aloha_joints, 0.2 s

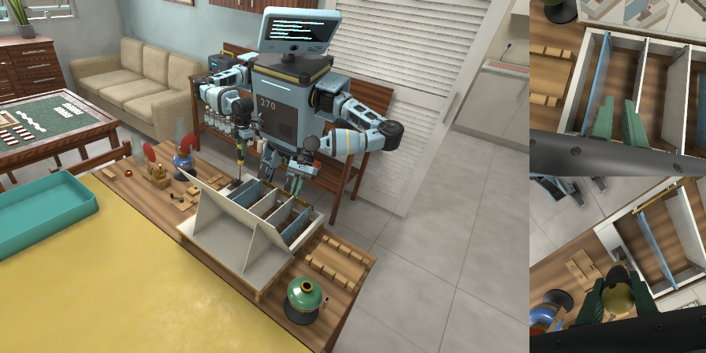R joints 99 3 -85 87 -92 95 -80, 417 61 253, 0 0 -100, 29 96 0, 32. L joints 85 78 -90 132 -135 70 62, 418 362 188, 53 11 -84, 1 -99 -13, 13. Torso joints 502. Base. Camera 1250 805 942, -65 -47 -59, -63 78 7
[1.492, 1.362, -1.568, 2.311, -2.356, 1.225, 1.082, 0.12, 1.736, 0.052, -1.481, 1.511, -1.612, 1.659, -1.388, 0.29, 0.502, 0.000, 0.000, 0.000]

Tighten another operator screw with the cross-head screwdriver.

[1.493, 1.363, -1.567, 2.311, -2.355, 1.225, 1.082, 0.12, 1.728, 0.054, -1.476, 1.516, -1.624, 1.653, -0.902, 0.00, 0.502, 0.000, 0.000, 0.000]
